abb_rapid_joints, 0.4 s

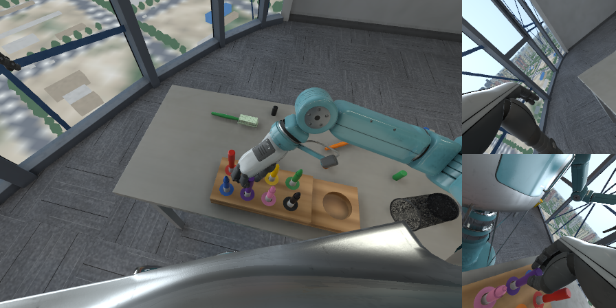R joints 42 46 -56 123 81 -69 -42, 317 -98 145, 0 5 -100, -20 98 5, 14, tips 15 31 125, 21 60 126, 4 61 126. L joints 44 56 -12 97 60 -76 4, 559 410 308, 14 -3 -99, -98 17 -14, 96, tips 15 12 123, 21 -106 124, 4 -106 125. Torso joints 327. Base. Head -10 60. Camera 127 -12 616, 50 -9 -86, -18 -98 0
T_ROB_R: MoveAbsJ [42.0,46.2,-55.8,123.0,81.0,-68.9,-41.9], vmax, fine, tool0;
T_ROB_R: g_MoveTo 14.0;
T_ROB_R: Set_thumb [15.1,31.2,124.7];
T_ROB_R: Set_index [21.2,59.6,125.8];
T_ROB_R: Set_middle [3.7,60.8,125.8];
T_ROB_L: MoveAbsJ [44.2,55.6,-12.2,97.0,59.8,-75.9,4.4], vmax, fine, tool0;
T_ROB_L: g_MoveTo 96.0;
T_ROB_L: Set_thumb [15.2,12.0,123.1];
T_ROB_L: Set_index [21.2,-105.7,124.2];
T_ROB_L: Set_middle [4.1,-106.2,125.3];
Set_torso [327.0];
Set_base [0.0,0.0,0.0];
Set_head [-10.3,59.6];

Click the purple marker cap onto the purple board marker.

T_ROB_R: MoveAbsJ [41.8,46.1,-55.8,122.8,80.9,-68.7,-42.0], vmax, fine, tool0;
T_ROB_R: g_MoveTo 21.3;
T_ROB_R: Set_thumb [15.0,27.1,124.7];
T_ROB_R: Set_index [21.2,62.8,125.8];
T_ROB_R: Set_middle [3.6,64.0,125.8];
Set_base [0.1,0.0,0.0];
